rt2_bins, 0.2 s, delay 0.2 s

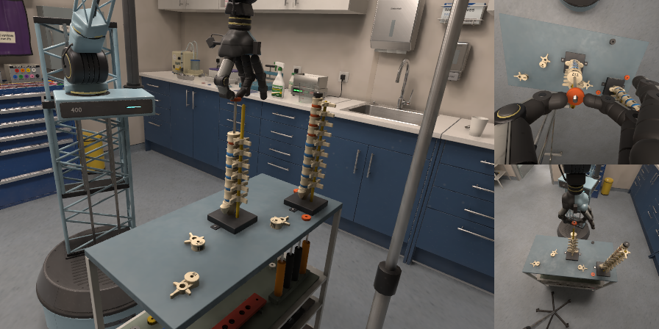R 706 312 394, -3 1 -100, -44 90 2, 23, tips 0 -26 158, 30 100 173, 0 20 161, -30 101 173. Camera 1521 -140 557, -79 49 -36, 50 86 6

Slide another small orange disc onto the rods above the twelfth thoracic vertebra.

0 128 128 104 128 128 128 241 128 128 128 128 128 128 128 128 128 128 128 128
